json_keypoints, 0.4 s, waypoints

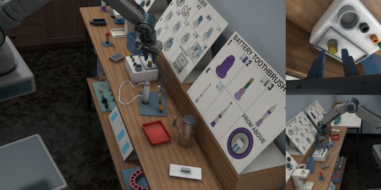R 676 -214 899, 29 17 -94, -50 87 0, 30. Base. Camera -162 -1330 1811, 46 63 -63, 84 -54 8
{"arm": {"points": [641.3, -233.8, 1011.7, 688.8, -235.1, 898.7, 664.0, -192.1, 898.7]}, "base": [0.0, 0.0, 0.000]}

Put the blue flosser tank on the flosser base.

{"arm": {"points": [651.4, -193.8, 1044.5, 692.3, -204.2, 929.5, 680.5, -156.0, 931.6]}}
